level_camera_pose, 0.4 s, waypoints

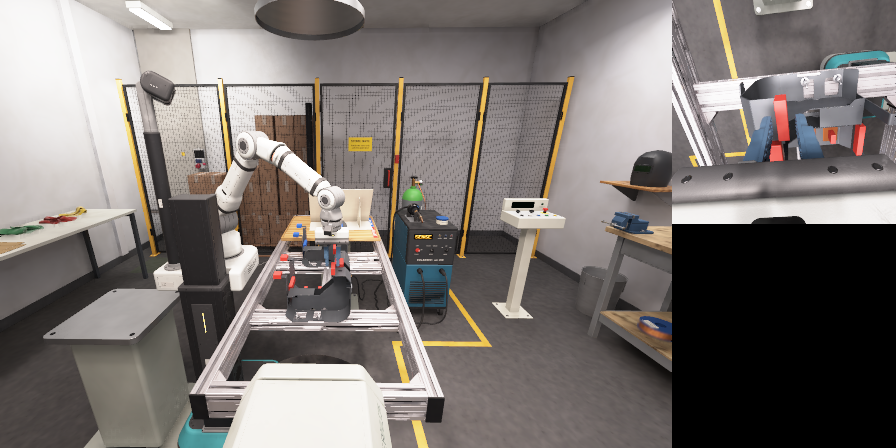R -13 410 880, 1 100 -1, -100 1 3, 26. Base. Camera 638, 0 30 96, 100 0 0
R497603470501600499400501503026 B500500500

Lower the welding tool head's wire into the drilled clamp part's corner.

R494593479507600499403507525066
